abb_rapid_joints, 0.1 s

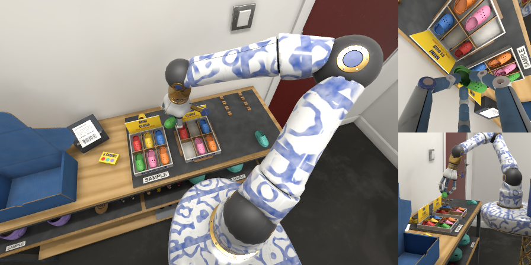R joints 62 45 96 128 -65 57 -47, 454 77 181, 29 6 -96, -40 92 -6, 21, tips 0 -16 145, 18 8 146, -18 9 146. Torso joints 541. Base. Head -17 56. Camera 8 130 733, 53 -16 -83, -29 -96 0
MoveAbsJ [62.0,45.4,95.8,127.7,-64.6,57.5,-47.0], vmax, fine, tool0;
g_MoveTo 21.0;
Set_thumb [0.0,-16.1,144.6];
Set_index [17.9,8.2,145.6];
Set_middle [-17.8,8.6,146.2];
Set_torso [540.7];
Set_base [0.0,0.0,0.0];
Set_head [-17.1,56.0];

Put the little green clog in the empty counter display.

MoveAbsJ [62.5,48.5,97.4,130.4,-67.7,60.8,-63.7], vmax, fine, tool0;
g_MoveTo 6.1;
Set_thumb [0.0,-15.9,144.5];
Set_index [13.0,7.4,143.7];
Set_middle [-12.0,7.3,144.0];
